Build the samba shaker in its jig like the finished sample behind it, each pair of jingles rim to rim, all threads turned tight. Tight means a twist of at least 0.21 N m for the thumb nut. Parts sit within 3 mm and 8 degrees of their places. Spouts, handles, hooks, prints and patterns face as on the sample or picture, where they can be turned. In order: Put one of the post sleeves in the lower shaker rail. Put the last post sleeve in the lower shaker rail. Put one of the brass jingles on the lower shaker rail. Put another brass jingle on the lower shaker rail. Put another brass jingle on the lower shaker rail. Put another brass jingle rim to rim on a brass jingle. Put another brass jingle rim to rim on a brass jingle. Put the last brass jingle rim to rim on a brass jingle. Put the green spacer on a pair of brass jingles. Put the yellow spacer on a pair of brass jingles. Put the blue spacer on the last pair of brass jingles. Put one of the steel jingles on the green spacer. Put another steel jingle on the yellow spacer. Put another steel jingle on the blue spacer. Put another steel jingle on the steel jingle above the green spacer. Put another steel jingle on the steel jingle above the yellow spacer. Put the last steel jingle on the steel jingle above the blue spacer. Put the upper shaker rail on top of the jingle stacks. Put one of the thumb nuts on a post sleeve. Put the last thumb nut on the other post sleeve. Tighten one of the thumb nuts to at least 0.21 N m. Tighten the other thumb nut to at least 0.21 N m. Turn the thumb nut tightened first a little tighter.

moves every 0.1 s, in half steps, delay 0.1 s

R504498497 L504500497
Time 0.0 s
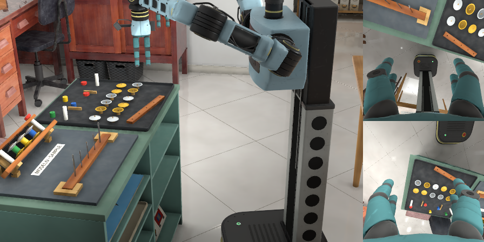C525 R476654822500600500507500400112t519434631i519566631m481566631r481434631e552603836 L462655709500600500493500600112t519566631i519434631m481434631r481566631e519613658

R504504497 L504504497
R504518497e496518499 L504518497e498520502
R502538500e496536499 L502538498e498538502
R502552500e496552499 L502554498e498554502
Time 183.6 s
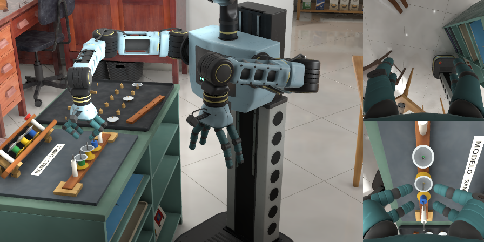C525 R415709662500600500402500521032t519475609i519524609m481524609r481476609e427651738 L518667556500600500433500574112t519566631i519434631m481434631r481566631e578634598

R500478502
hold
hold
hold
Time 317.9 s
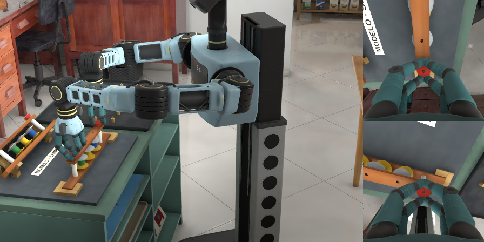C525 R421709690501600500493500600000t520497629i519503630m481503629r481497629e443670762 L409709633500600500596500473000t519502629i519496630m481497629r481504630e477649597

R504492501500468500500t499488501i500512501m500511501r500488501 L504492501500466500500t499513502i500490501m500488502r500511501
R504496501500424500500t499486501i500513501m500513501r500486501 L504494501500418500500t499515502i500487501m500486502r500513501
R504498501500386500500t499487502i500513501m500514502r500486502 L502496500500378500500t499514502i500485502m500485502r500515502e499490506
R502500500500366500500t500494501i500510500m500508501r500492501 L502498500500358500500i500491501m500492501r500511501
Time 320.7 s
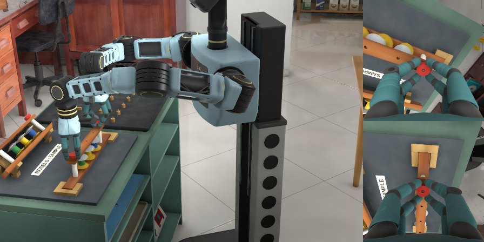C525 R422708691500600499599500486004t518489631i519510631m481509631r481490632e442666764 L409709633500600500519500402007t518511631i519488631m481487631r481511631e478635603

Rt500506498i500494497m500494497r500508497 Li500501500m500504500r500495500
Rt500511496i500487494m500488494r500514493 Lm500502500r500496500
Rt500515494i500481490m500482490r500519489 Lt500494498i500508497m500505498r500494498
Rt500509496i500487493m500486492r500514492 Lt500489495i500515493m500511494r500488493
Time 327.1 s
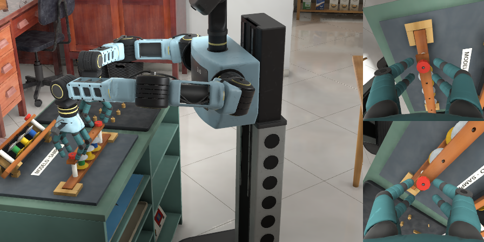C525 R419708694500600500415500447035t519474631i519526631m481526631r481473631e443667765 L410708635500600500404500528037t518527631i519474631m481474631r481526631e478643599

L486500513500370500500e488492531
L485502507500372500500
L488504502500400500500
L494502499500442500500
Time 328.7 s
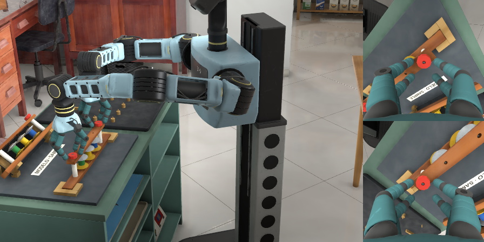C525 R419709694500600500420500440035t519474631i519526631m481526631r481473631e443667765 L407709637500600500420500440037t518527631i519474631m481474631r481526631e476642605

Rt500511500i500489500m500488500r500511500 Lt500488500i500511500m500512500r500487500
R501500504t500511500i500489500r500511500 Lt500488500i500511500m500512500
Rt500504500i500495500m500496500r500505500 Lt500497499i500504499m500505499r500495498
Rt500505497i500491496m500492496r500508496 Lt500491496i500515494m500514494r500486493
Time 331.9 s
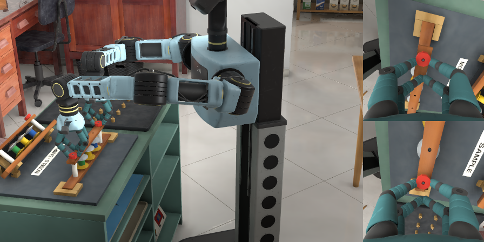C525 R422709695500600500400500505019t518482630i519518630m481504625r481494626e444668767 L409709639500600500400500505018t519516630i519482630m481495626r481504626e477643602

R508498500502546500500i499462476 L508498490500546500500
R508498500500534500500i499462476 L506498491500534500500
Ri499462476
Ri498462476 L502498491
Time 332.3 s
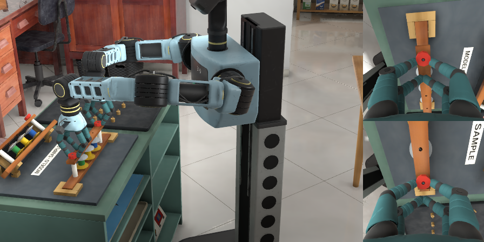C525 R423709695500600500405500530019t518482630i519518630m481504625r481494626e444669767 L411709639500600501405500530018t519516630i519482630m481495626r481504626e477643601

Ri498462476
Ri498462476
Ri498462476
R502498502t500513496i499479491m500488494r500512494 Lt500488495i501521491m500513493r500487493
R502496502t501500500i500501500m500499500r500499500 L502494491t500499500i500501500m500501500r500501500
R502494502t500498500i500502500m500502500r500498500 L500492492t500502500i500498500m500498500r500502500
R502492500t500496500i500504500m500504500r500496500 Lt500503500i500496500m500496500r500504500
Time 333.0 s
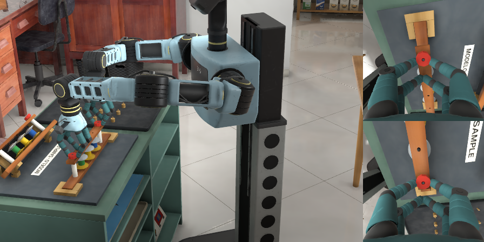C525 R423709695500600500406500533020t518482630i519518630m481505626r481494626e444669767 L411709638501600501406500533020t519518630i519482631m481494627r481505626e477643600

R500494500500492500500t500494500i500506500m500512502r500490502e497488496 L499492496498492502500t500507500i500493500m500488502r500511502
R498496500500478500500t500492500i500506500m500515503r500487503e497488496 L500496498498478500500t500508500i500492500m500486503r500514503
R496498501500460500500t500495501i500504500m500515504r500487504 L496498501500460500500t500505501m500486503r500514504
R492498502500444500500t500499501m500511503r500490503 L492498502500442500500i500499500m500490502r500511503e493494518
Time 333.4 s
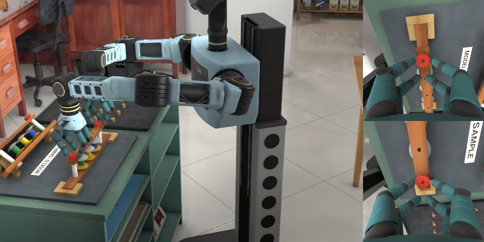C525 R423708695500600500404500529032t518475630i519524631m481514628r481485628e444667767 L410708637500600500404500529033t519524630i519475631m481485628r481514628e477643600

R492498500500432500500m500507502r500493502 L490498502500432500500r500507502
R490498500500426500500 L490498500500426500500m500496501
R491498498500424500500 L491498498500426500500
R491500498500426500500m500502501 L491498496500424502500r500502500
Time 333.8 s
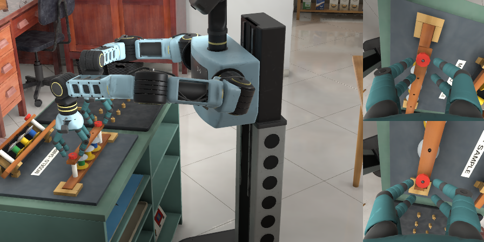C525 R421708695500600500400500493035t518474631i519526631m481524631r481476631e444667767 L409708638501600500400501493037t519526631i519473631m481476630r481524631e476642603

R491500496500434502500 L493500495500432502500
R493502497500448502500 L495504495500446500500
R497504496500464500500 L497504496500466500500
hold
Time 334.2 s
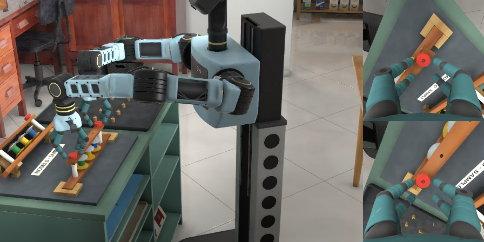C525 R419708695500600500411500455035t518474631i519526631m481526631r481475631e443667766 L407708637500600501411500455036t519526631i519474631m481475631r481526631e476642604

hold
hold
hold
L504500499
R502500500t500506500i500495501m500493500r500505501 L506502499t500494500i500506500m500505500r500495500
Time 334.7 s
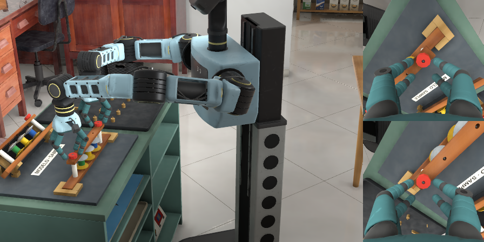C525 R419709695500600500415500448035t518474631i519526631m481526631r481475631e443667766 L406708637500600500414500448036t519526631i519474631m481475631r481526631e476642605

Rt500512500i500489501m500487500r500511501 Lt500488500i500512500m500511500r500489500
Rt500512500i500489500r500511500 Lt500488500m500511500r500489500
Rt500504499i500495498m500494498r500506498 Lt500497500i500505500m500505500r500490500
Rt500510495i500484493m500485493r500515493 Lt500501499i500499499m500505500r500495500
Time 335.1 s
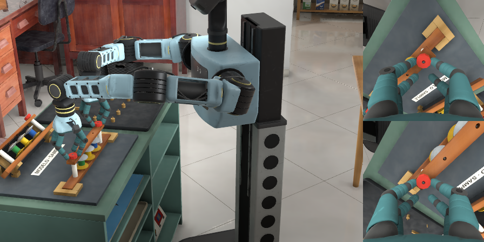C525 R419709695500600500415501448022t518481632i519520632m481516632r481483631e443667766 L407709637500600500414500448023t519519632i519480632m481483631r481517631e476642604

Rt500520490i500470484m500474485r500526485 Lt500491497i500510497m500506498r500494498
Rt500525487i500464479m500469480r500531481 Lt500480493i500524490m500521491r500481491
Ri500464478m500477484r500523485 Lt500472487i500537480m500532481r500470481
Rt501526487i500462477m500476484r500524485 Lt500470484i500540475m500531478r500470479
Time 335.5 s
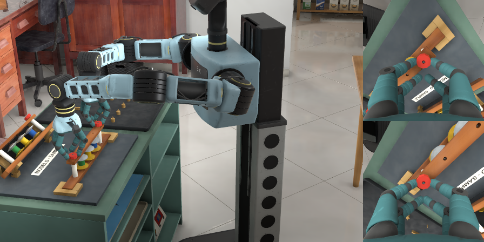C525 R419709695500600500415501448019t518483630i519518630m481505626r481495626e443667766 L407709637500600500414500449021t519518631i519481631m481494628r481506628e476642604

L504500499500498500500t500471485i500540476m500525482r500476483
Lt500473487i500538478m500523484r500477485
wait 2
R506496499500516500500 L507498503500514500500
R508496500500532500500 L509498502500530500500
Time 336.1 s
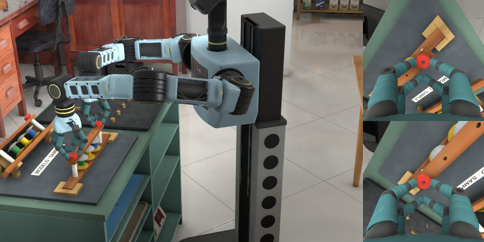C525 R419709695500600501414500449019t519483630i519518630m481505626r481495626e443667766 L407709637500600500414500450020t518517631i519481631m481495627r481505627e476642604

R508498500500544500500 L511498504500542500500
R508498500500546500500 L511498504500544500500
R506498501500534502500 L509500502500532500500t500474488m500522486r500478486
L506500501500518500500i500537479
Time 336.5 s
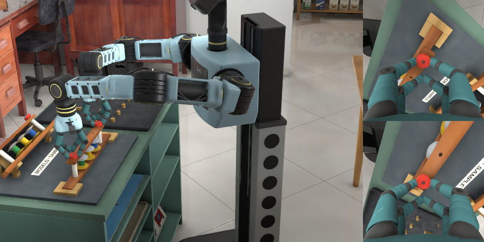C525 R420709695500600500405501468019t518483630i519518630m481505626r481495626e443668766 L408709637500600500405500469019t520517631i519482631m481495627r481505627e476642604

Li500536479
Lt498475488r500479486
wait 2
R504496499500518500500 L506498499500516500500
R506496499500532500500 L508498500500532500500
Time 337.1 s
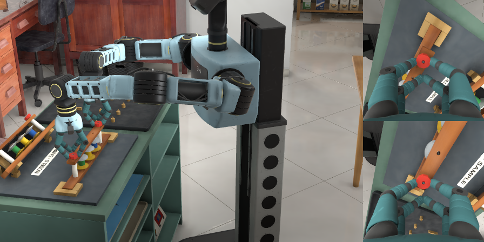C525 R420709695500600501404500473019t518483630i519518630m481505626r481495626e443668766 L408709637500600500404500473019t520517631i519482631m481495627r481505627e476642603

R508498500500544500500 L510498500500544500500
R508498500500546500500 L511498502500544500500
R508496498500534500500 L508498500500532500500
L506498501
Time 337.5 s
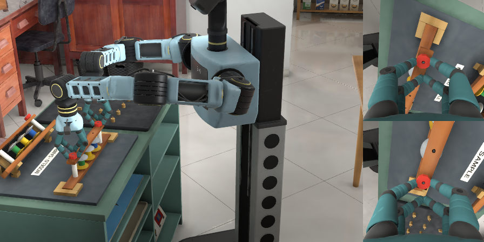C525 R421709695500600501400500492019t518483630i519518630m481505626r481495626e444668767 L409709637500600500400500492019t520517631i519482631m481495627r481505627e476643602

hold
R502498500
L504498501500504502500
hold
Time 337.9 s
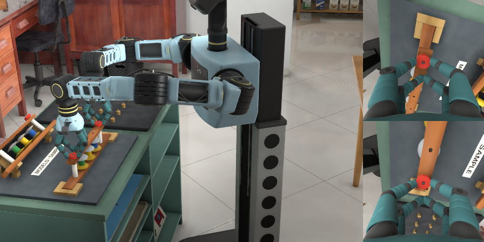C525 R421709695500600501400500499019t518483630i519518630m481505626r481495626e444668766 L409709637500600500400500499019t520517631i519482631m481495627r481505627e477643602

hold
hold
R502496500498514500500e500496502 L506498501500514500500
R504496499498526500500 L508498500500524500500
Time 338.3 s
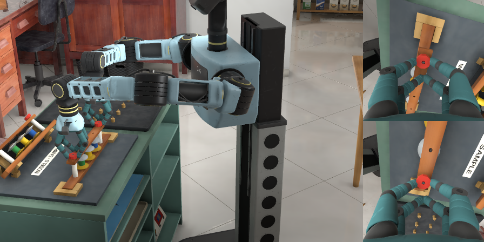C525 R422709695500600501400500499019t518483630i519518630m481505626r481495626e444668767 L409709637500600500400500500019t520517631i519482631m481495627r481505627e477643602

R506496499500534500500 L508498500500532500500
R506498499500536500500 L508498500500534500500
R504498499500526500500 L508498500500526500500
Li501536479
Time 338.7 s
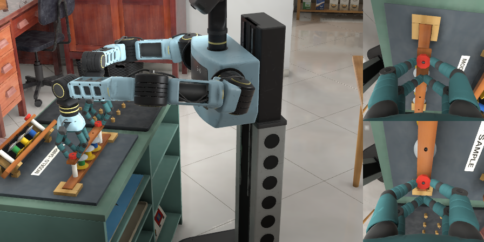C525 R422709695500600500401500515019t517483630i519518630m481505626r481495626e444668767 L410709637500600500401500516020t520517631i519482631m481495627r481505627e477643601

Li501536479
Li502536479
Li502536479
Li502537479
R502496500t501514495i500479491m500487493r500513493 Lt499486495i501520492m500512494r500489494
Rt500499500i500499500m500499500r500499500 Lt500499500i500499500m500499500r500499500
R502490500t500498500i500502500m500502500r500498500 L504492501t500502500i500498500m500498500r500502500
R502484500t500496500i500504500m500504500r500496500 L504484499t500504500i500496500m500496500r500504500
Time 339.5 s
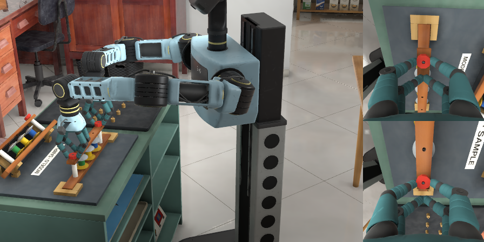C525 R422709695500600500402500518021t517482631i519519631m481506627r481494627e444668767 L410709637500600500402500519021t521518631i519481631m481495627r481506627e477643601

R502472500t501491500i500511500m500515502r500486502 L504468499t499510499i500490499m500486501r500514501
R502460500t501476500i500524500m500529504r500471504e494474493 L506448499t499523499i500478499m500472503r500528503
R509446504t501481500i500518500m500528504r500472504e498458502 L513432493t498520499i500482500m500471503r500528503e512468500
R519432514t501488500m500522502r500478502e500450512 L525420485t499512500m500478502r500522502
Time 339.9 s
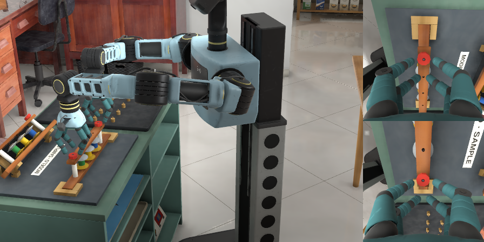C525 R422704695500600500402500520051t518466631i519533631m481523630r481477630e443665767 L411703637500600500402500520050t520534631i519468631m481477630r481523630e478640600

R532426526e512440526 L534416479m500488501r500512501
R544428536m500506500r500494500e518444537 L540424477m500494500r500506500
R547438539e523446540 L537438480r500503500
R545448538m500502500e521460534 L528454486m500498500r500502500
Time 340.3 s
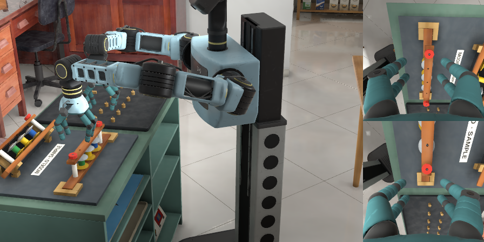C525 R426694699500600500402500520065t519459631i519540631m481538631r481462631e445657771 L415691634500600500402500520065t519541631i519460631m481462631r481538631e482634597

R535460530 L516472490
R525472521r500499500
R517482513
L502498500
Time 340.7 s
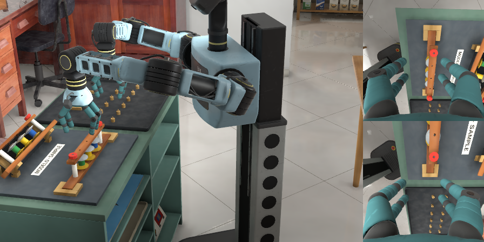C525 R433686704500600500402500520065t519459631i519540631m481540631r481460631e448652776 L418685633500600500402500520065t519541631i519460631m481460631r481540631e485631595

hold
hold
hold
hold
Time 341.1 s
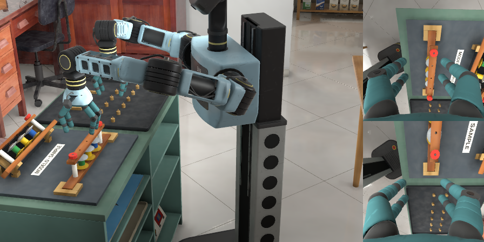C525 R433685705500600500402500520065t519459631i519540631m481540631r481460631e449651777 L418685633500600500402500520065t519541631i519460631m481460631r481540631e485631595

hold
hold
hold
hold
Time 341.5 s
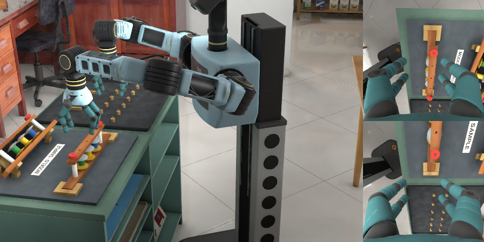C525 R433685705500600500402500520065t519459631i519540631m481540631r481460631e449651776 L418685633500600500402500520065t519541631i519460631m481460631r481540631e485631595

hold
hold
hold
hold
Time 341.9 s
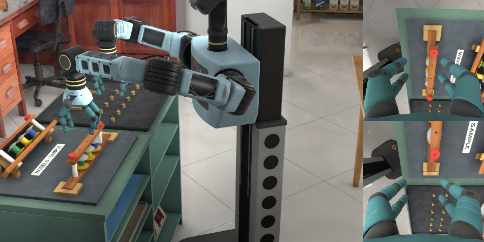C525 R433685705500600500402500520065t519459631i519540631m481540631r481460631e448651776 L418685633500600500402500520065t519541631i519460631m481460631r481540631e485631595

done
